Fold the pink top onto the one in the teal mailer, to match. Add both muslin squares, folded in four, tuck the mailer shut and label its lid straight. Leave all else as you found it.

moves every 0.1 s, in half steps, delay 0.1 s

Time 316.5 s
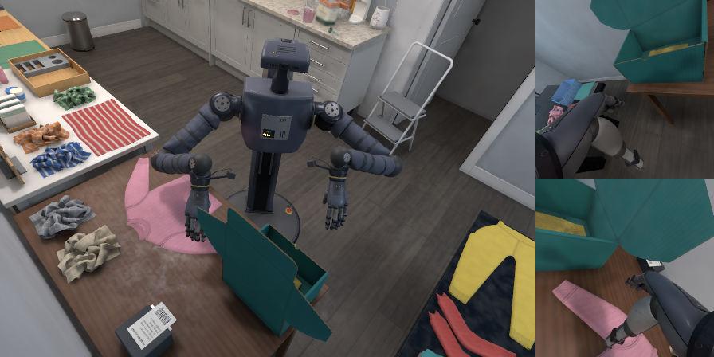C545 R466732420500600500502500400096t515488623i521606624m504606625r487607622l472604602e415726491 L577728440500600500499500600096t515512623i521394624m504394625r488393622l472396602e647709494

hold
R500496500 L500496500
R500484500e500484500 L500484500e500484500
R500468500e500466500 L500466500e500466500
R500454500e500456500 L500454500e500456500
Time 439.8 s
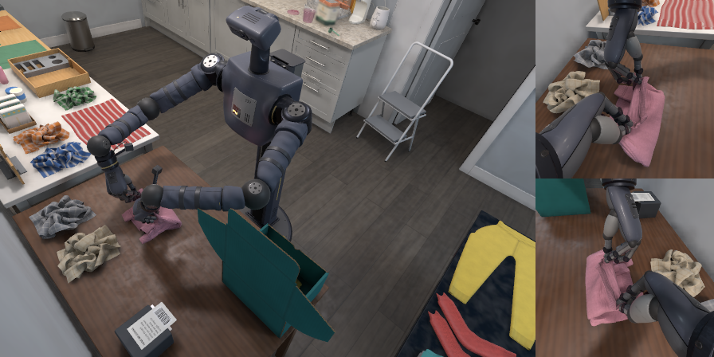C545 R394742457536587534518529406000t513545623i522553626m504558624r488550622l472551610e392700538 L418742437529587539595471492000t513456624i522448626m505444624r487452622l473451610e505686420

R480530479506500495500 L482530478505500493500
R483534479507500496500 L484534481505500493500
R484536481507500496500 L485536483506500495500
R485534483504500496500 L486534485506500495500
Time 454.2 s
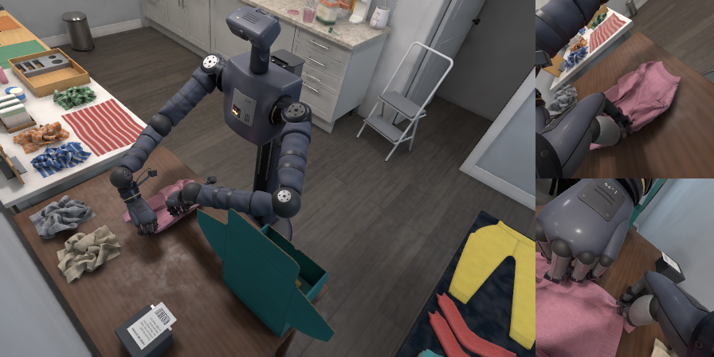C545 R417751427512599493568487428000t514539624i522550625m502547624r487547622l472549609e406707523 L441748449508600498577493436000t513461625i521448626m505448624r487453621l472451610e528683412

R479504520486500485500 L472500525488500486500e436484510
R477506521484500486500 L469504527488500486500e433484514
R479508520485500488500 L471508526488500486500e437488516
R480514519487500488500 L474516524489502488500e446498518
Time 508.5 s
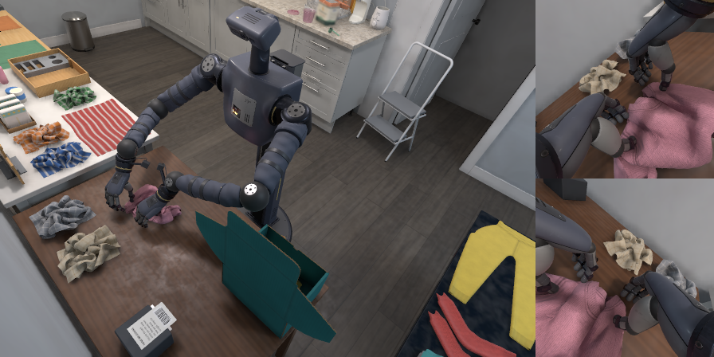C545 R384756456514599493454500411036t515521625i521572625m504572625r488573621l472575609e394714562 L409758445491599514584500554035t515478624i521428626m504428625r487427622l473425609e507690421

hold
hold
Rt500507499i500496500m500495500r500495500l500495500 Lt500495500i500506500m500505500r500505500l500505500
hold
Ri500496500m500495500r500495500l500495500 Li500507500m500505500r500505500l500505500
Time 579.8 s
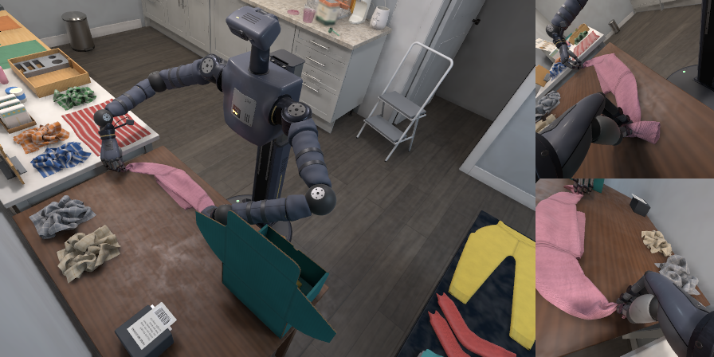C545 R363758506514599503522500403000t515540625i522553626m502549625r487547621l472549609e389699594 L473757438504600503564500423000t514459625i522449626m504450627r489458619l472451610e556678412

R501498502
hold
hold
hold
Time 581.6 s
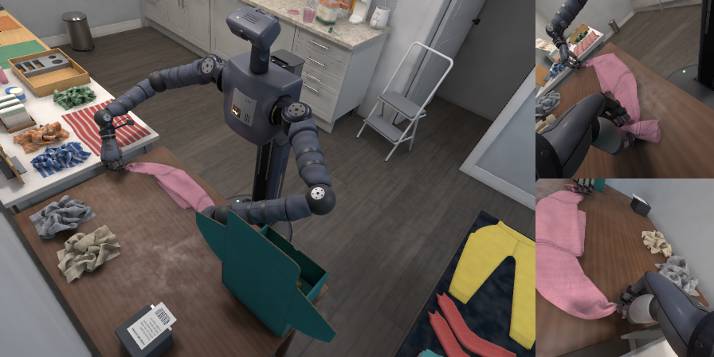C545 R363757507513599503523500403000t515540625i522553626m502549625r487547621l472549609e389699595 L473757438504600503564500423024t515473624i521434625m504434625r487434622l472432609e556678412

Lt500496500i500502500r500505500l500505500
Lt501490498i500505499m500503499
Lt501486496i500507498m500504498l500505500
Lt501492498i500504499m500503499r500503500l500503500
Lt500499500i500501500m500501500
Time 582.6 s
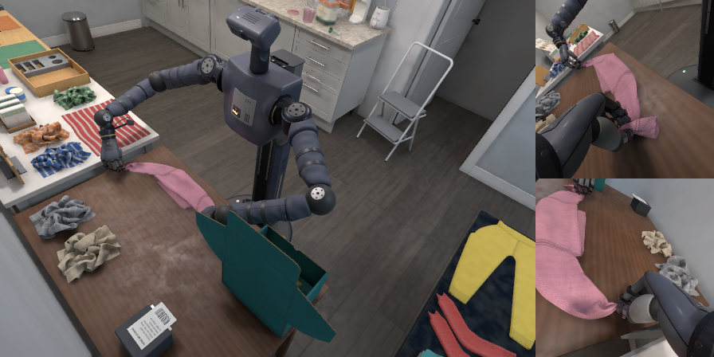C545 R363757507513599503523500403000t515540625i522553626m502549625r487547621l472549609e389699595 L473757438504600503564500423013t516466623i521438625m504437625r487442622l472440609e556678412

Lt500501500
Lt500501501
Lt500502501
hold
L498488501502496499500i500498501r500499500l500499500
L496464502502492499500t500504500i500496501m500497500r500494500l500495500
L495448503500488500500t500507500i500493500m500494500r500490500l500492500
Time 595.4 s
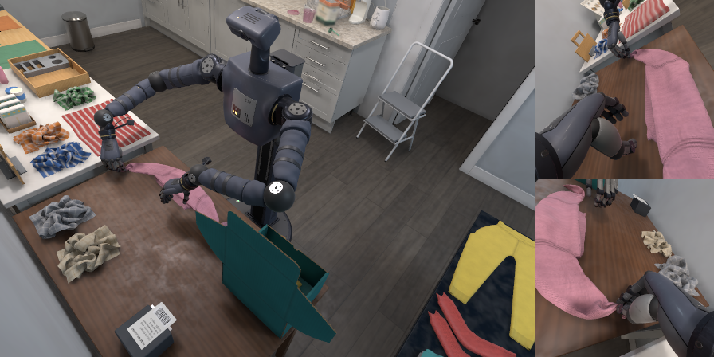C545 R363757507513599503523500403000t515540625i522553626m502549625r487547621l472549609e389699595 L434746459497600500594503467044t515483624i521424625m504424625r487424622l472421609e525677411

L508518516498534501500
L509518518498534501500t500499500
L511520517496532502500
L508528512496520502500
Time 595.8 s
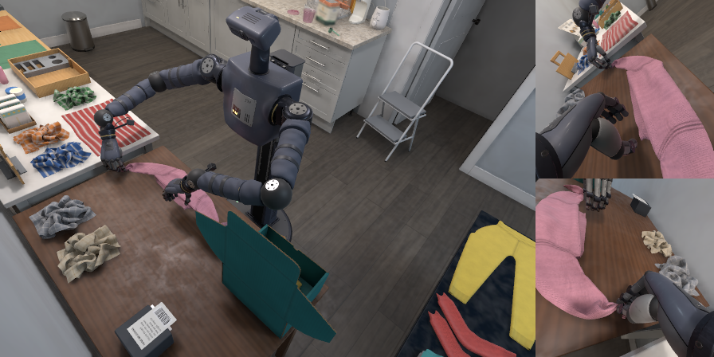C545 R363757507513599503523500403000t515540625i522553626m502549625r487547621l472549609e389699595 L436750463496600499583503444044t515483624i521424625m504424625r487424622l472421609e522675412

L504536504
L501538502
L501536502498500501500
L501522502e493508504
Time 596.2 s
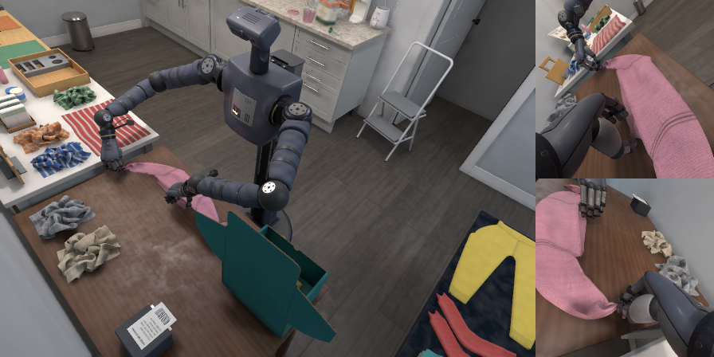C545 R363757507513599503523500403000t515540625i522553626m502549625r487547621l472549609e389699595 L437758464495600498580502440043t515483624i521424625m504424625r487424622l472421609e521679412

L501508502
hold
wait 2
L500502500
L500506500
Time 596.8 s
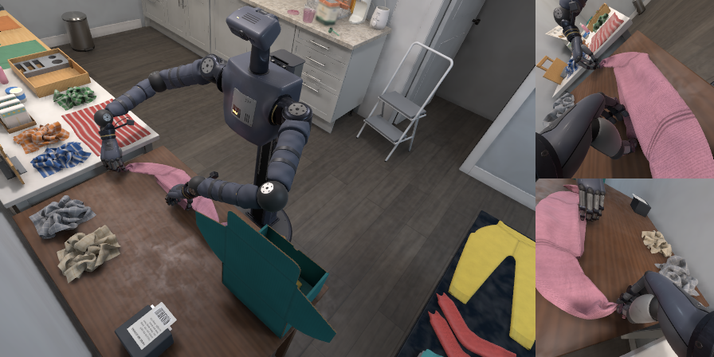C545 R363757507513599503523500403000t515540625i522553626m502549625r487547621l472549609e389699595 L437760464495600497580502440043t515483624i521424625m504424625r487424622l472421609e520680413

L500508500
L500510500
Li500500501
Lt501499501
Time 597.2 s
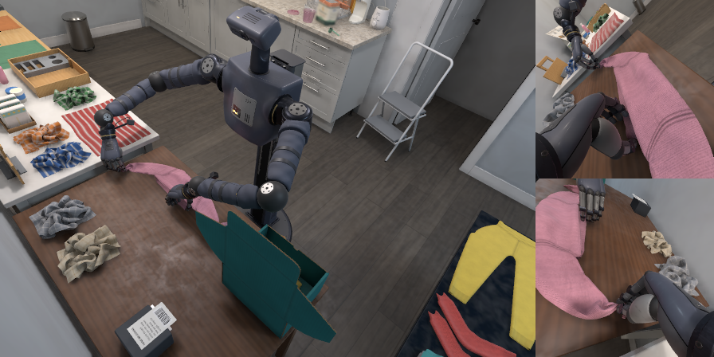C545 R364757507513599503523500403000t515540625i522553626m502549625r487547621l472549609e389699594 L437760464495600497580502440044t514483624i521425625m504424625r487424622l472421609e520680413

L501508497i501499501
hold
Li501498500
L502510499
Lt500495500i500503500m500503500r500504500l500503500
Lt500494499i500505500m500504500r500506500l500505500
Lm500504500
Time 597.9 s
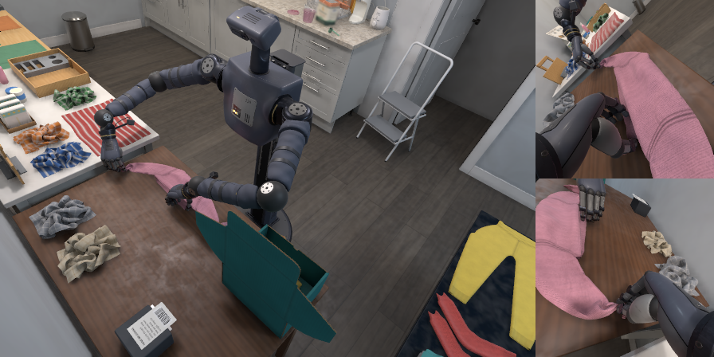C545 R364757507513599503523500403000t515540625i522553626m502549625r487547621l472549609e389699595 L437760464495600497580502440042t515483625i521425625m504426625r487426622l472423609e520680413

Lt500494500i500505500m500504501r500506500l500505500
Lt500496500i500505500m500504500r500506500l500505500
Li500505500m500505500r500506500l500505500
Lt500495500i500506500m500505500r500506500l500505500
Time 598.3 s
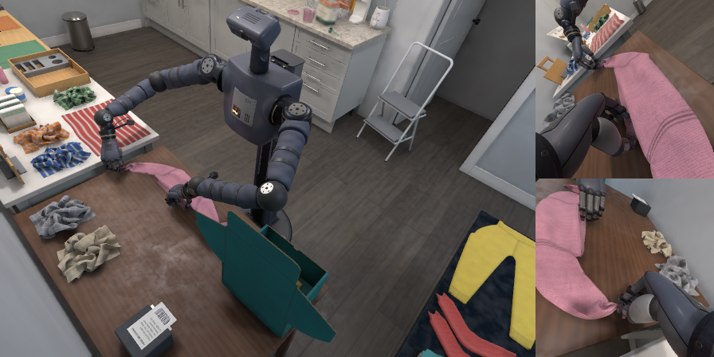C545 R364757507513599503523500403000t515540625i522553626m502549625r487547621l472549609e389699595 L437760464495600497580503440033t515478624i521429626m504431625r487433622l472429609e520680413

Li500506500m500505500r500506500l500505500
Lt500495500i500506500m500505500r500506500l500506500
Lt500495500i500507500m500505500r500506499l500506500
Lt500494500i500507500m500505500r500506499l500506500
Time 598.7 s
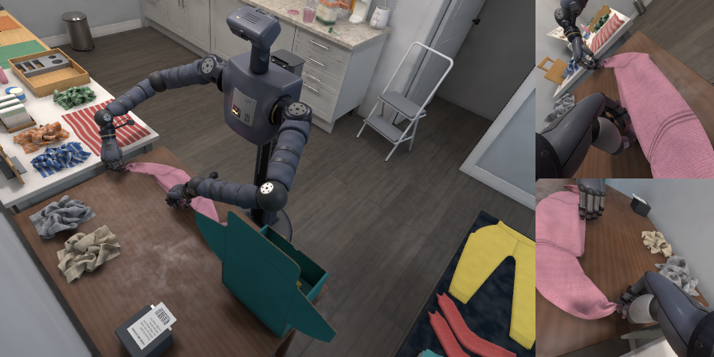C545 R363757507513599503523500403000t515540625i522553626m502549625r487547621l472549609e389699595 L436760465494600497580503440023t515474625i521434626m504437625r487441622l472436609e520680413

Lt500494500i500502499m500505500r500506500l500506500
Lt500494500m500505500r500505500l500506500
Lt500494500m500505500r500505500l500506500
Lt500494500m500505500r500506500l501506500
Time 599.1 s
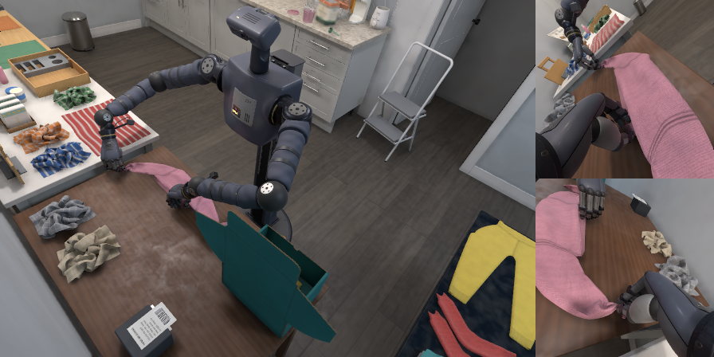C545 R364757507513599503523500403000t515540625i522553626m502549625r487547621l472549609e389699595 L436760464494600497580503440013t515467625i521436625m504443625r487448622l472443609e520680413

Lt500494500m500505500l501506500
L502508499t500493499m500505500l500505500
Lt500492499m500505500
Lt500491499m500505499
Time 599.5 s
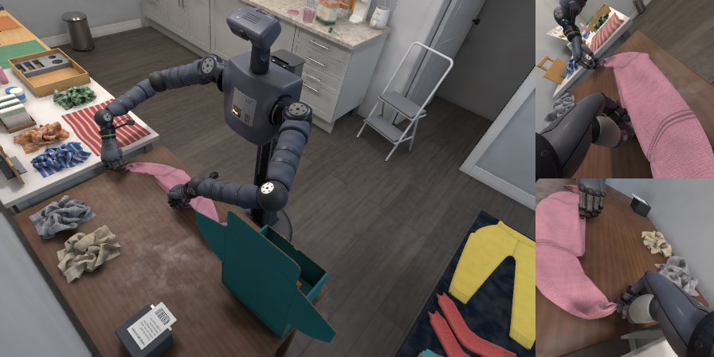C545 R364757507513599503523500403000t515540625i522553626m502549625r487547621l472549609e389699594 L437760464495600497580502440005t515463625i521436625m504449626r487453622l472450610e520680413

L502506499i500499500m500504499
Lt500491499
Lt501490496i499503499m500504498r500496500l500496500
Lt503474488i499512496m501509495
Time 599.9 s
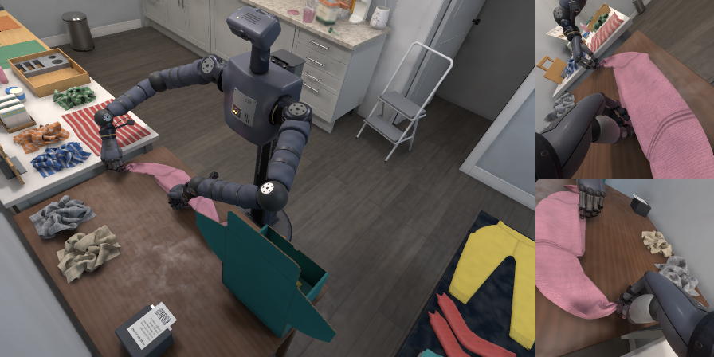C545 R364757507513599503523500403000t515540625i522553626m502549625r487547621l472549609e389699594 L437760464495600497580502440003t515461626i521435625m504450627r487453622l472451610e520680413

Lt505461477i499520493m501513492r500497500
Lt505460475i499520492m501514492
hold
L500506500
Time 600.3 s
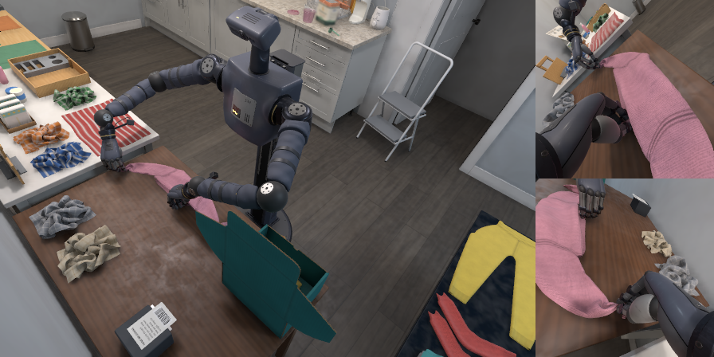C545 R363757507513599503523500403000t515540625i522553626m502549625r487547621l472549609e389699595 L437760464495600497580502440000t517453623i520438624m505453625r487449622l472447610e520680413

hold
L500508500
hold
L500506500
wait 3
Lt505465477
hold
L500506500
hold
hold
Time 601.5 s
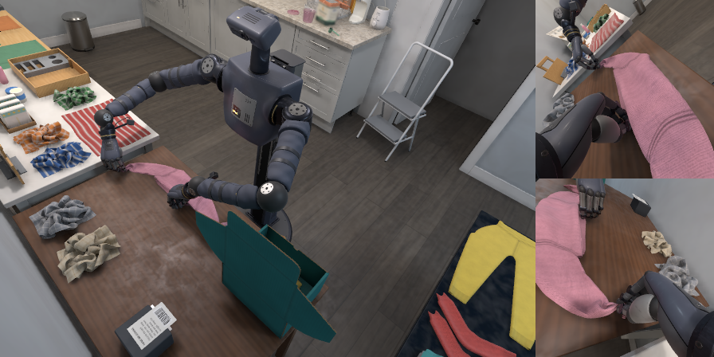C545 R364757507513599503523500403000t515540625i522553626m502549625r487547621l472549609e389699595 L436760465495600497580503440000t517452623i519437624m504454624r487449622l472447610e520680413

L500506500
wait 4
L497492495499496498500
L495486491500494496500
L494480488500492496500
L495476489499492498500
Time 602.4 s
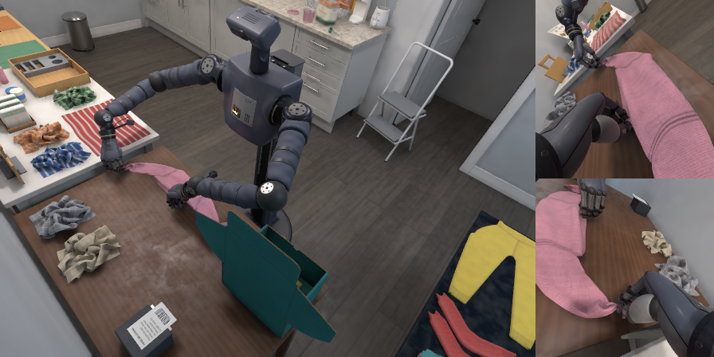C545 R363757507513599503523500403000t515540625i522553626m502549625r487547621l472549609e389699595 L436758463497600497581501442000t517452623i519437624m504454624r487449622l472447610e520679413

L495474489499492498500
L495476489501494497500
L496484493501496497500
hold
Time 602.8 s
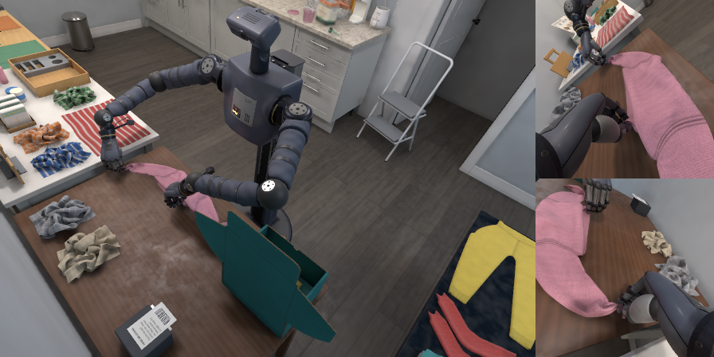C545 R363757507513599503523500403000t515540625i522553626m502549625r487547621l472549609e389699595 L435753461498600497584500446000t517452623i519437624m504454624r487449622l472447610e520676412

hold
hold
hold
L499482498500494500500
L496464497502490499500
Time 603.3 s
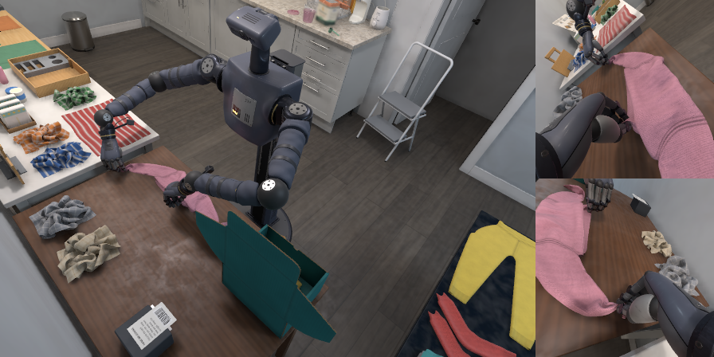C545 R363757507513599503523500403000t515540625i522553626m502549625r487547621l472549609e389699595 L435752461499600497585499448000t517452623i519437624m504454624r487449622l472447610e520676412

L496454497502488499500
L497454499502488499500
L496454497504488500500
L496456497504486498500e503472496
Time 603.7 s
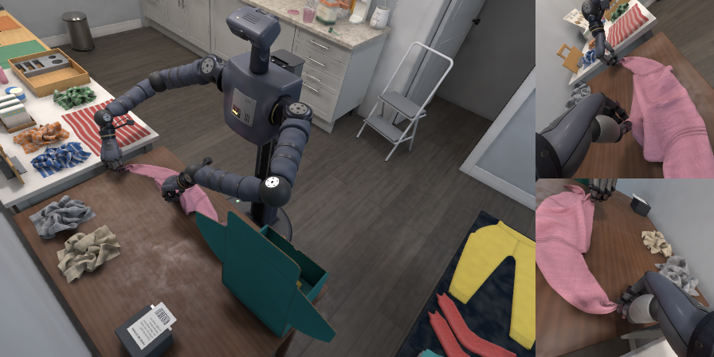C545 R363757507513599503523500403000t515540625i522553626m502549625r487547621l472549609e389699595 L434742460500600499590500456000t517452623i519437625m504454624r487449622l472447610e522672411

L496450496502486499500
L494446496502486499500
L493442495504484498500
L494442496504484498500
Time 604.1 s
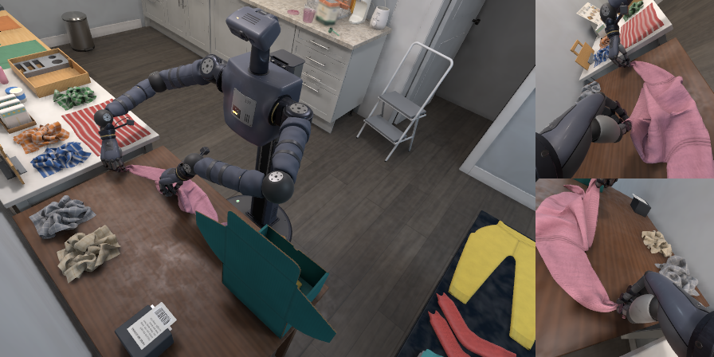C545 R363757507513599503523500403000t515540625i522553626m502549625r487547621l472549609e389699595 L433732460500600501594500465000t517452623i519437625m504454624r487449622l472447610e522667411

L496442496504486498500
L495446494502486499500
L496468497502490499500
L498490501
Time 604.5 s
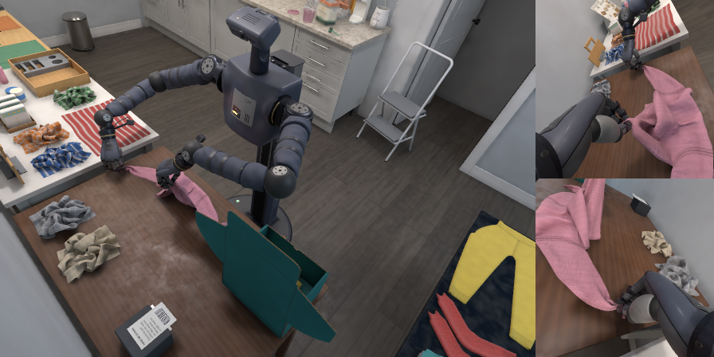C545 R363757507513599503523500403000t515540625i522553626m502549625r487547621l472549609e389699595 L432720459501600503597500476000t517452623i519437625m504454624r487449622l472447610e523661411

hold
L499500498
hold
hold
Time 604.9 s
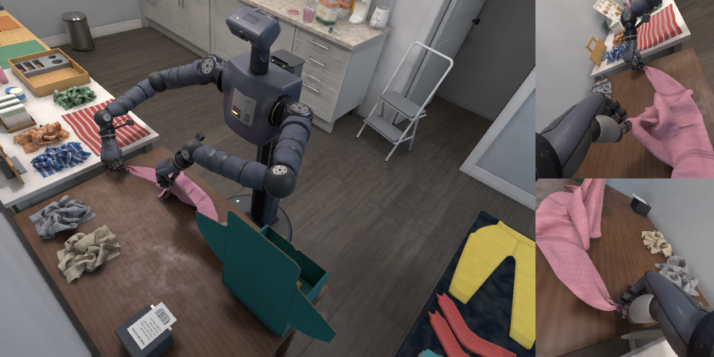C545 R363757507513599503523500403000t515540625i522553627m502549625r487547621l472549609e389699595 L431720459501600503597500476000t517452623i519437625m504454624r487449622l472447610e523661411

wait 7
R503480519502510499500 L486508480501492502500
R506460539502518499500 L469518462501482502500e489508501
R506452548500520500500 L464522455502478499500e485508501
R506454548499520498500 L465522457502478499500e483510502
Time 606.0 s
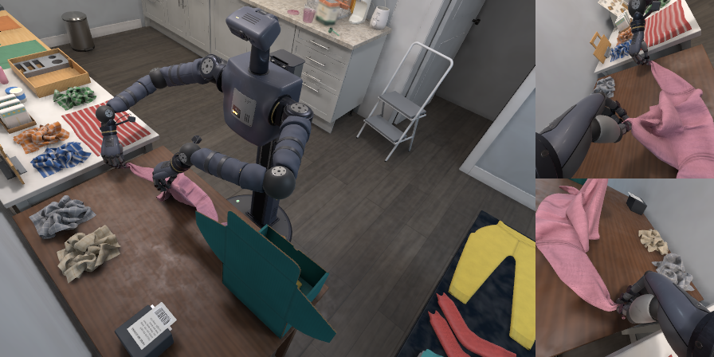C545 R364752512514599503514501401000t515540625i522553626m502550625r487547621l472549609e390692604 L427722453500600504599500484000t517451623i520437625m504455624r487449622l472447610e521662411

R507454546499520498500 L466524455502478499500e484514504
R506454544500520500500 L463522454501480502500e480514505
R507468537500518500500 L468532458501482502500e479516506
R505484529499514498500 L470542463500484500500e477522507
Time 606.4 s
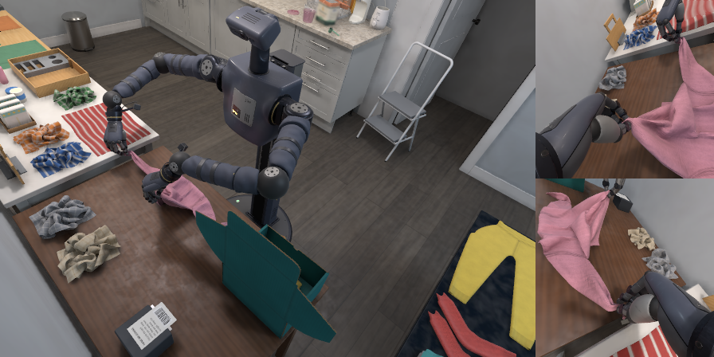C545 R366742522514599500499500400000t515540625i522553626m502550625r487547621l472549609e393679616 L419728444500600505600500499000t517451623i520437625m504455624r487449622l472447610e517665412

R503492523499514498500 L471548465498486501500
R503492523502514499500 L471548465498486501500
R503492523502514499500 L471546465500486500500
R505492524500512500500 L471548465500486500500
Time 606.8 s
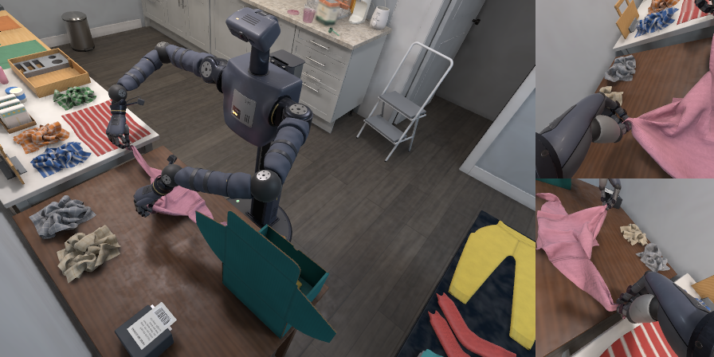C545 R366740526514599499490500401000t515540625i522553626m502550625r487547621l472549609e394673619 L414737437500600505600500509000t517451623i520437625m504455624r487449622l472447610e513670413

R505492524500514500500 L471546465498486501500
R505490522500512500500 L473542469498486501500
R503494514500508500500 L483528479
hold
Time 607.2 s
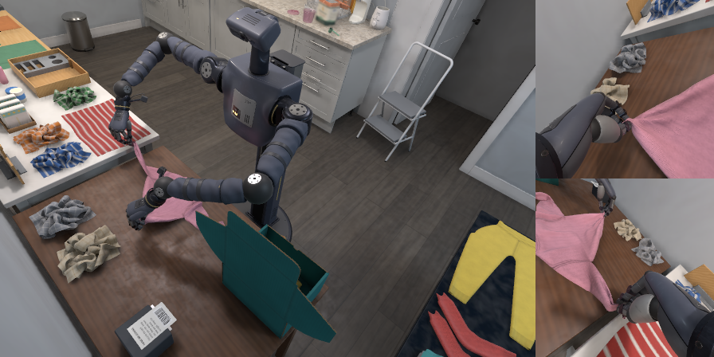C545 R367738532514599497479500402000t515540625i522553626m502550625r487547621l472549609e397663623 L407748429499600505598500520000t517451622i520437625m504455624r487449622l472447610e507677417

hold
hold
hold
hold
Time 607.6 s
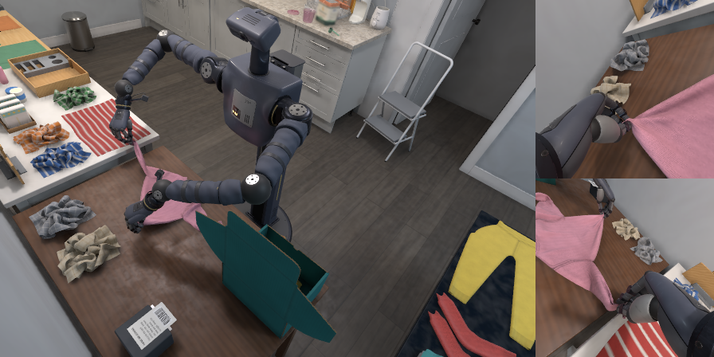C545 R367738532514599497479500402000t515540625i522553626m502550625r487547621l472549609e397663623 L407748429499600505598500520000t517451622i520437625m504455624r487449622l472447610e507677417

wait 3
R498504487500494500500 L514482511501494502500
R497506477500488500500 L530464520501490502500e529474486
R497508472500486500500 L536456522500490500500
R497508472500486500500 L534456523499490498500
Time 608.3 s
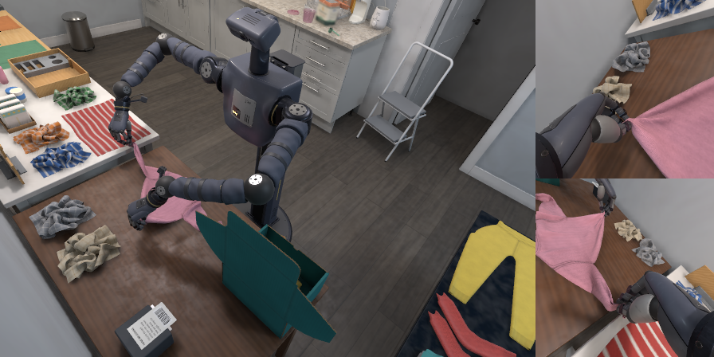C545 R367739529514599498484500401000t515540625i522553626m502550625r487547621l472549609e395669621 L411743431498600505597501524000t517451622i520437625m504455624r487449622l472447610e512673415

R497510472500486500500 L535458525500490500500
R495508471499486503500 L534458523500492500500
R496508470499486503500 L536458522502492499500
R497508472500486500500 L537460524502490499500
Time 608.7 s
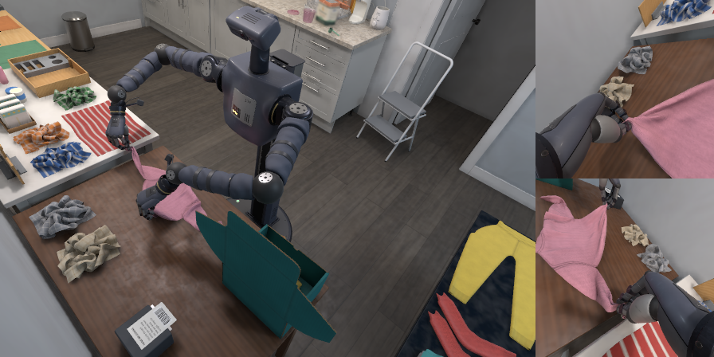C545 R366741523514599499495500400000t515540625i522553626m502550625r487547621l472549609e393680616 L418734437497600504595501531000t517451622i520436625m505455624r487449622l472447610e517669412

R498518474500488500500 L540468527500490500500
R498530474500488500500 L544478529499490498500
R499534476500488500500 L547482530501492497500e518484495
R497534477500488500500 L547482530502492499500
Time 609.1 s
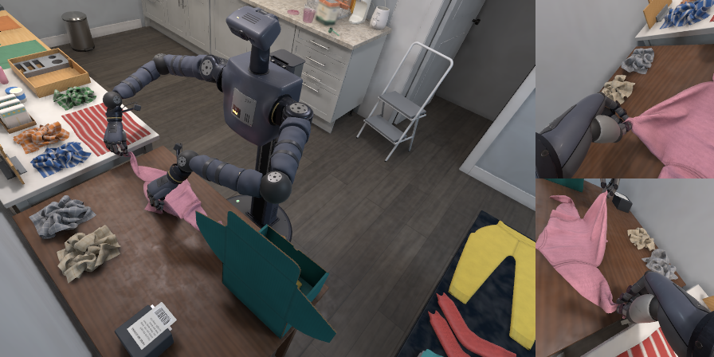C545 R365746517514599501505500400000t515540625i522553627m502550625r487547621l472549609e391689609 L427727443497600504592501538000t517451622i520436625m505455624r487449622l472447610e522666411

R496534475500490500500 L548484532500490500500
R498534474501490502500 L548482532500490500500
R499536476501488502500 L548484532499492498500
R498532479500488500500 L543484528499492498500
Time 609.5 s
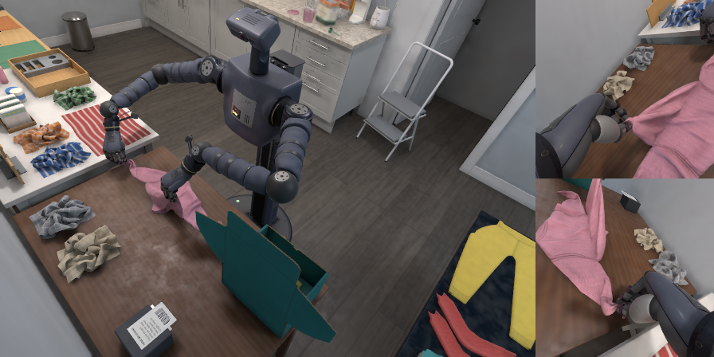C545 R365754511514599502513500401000t515540625i522553627m502549625r487547621l472549609e390697601 L438724449497600504590501544000t517451622i520436625m505455624r487449622l472447610e527665410

R497520486 L527490518502494499500
hold
hold
L500500500
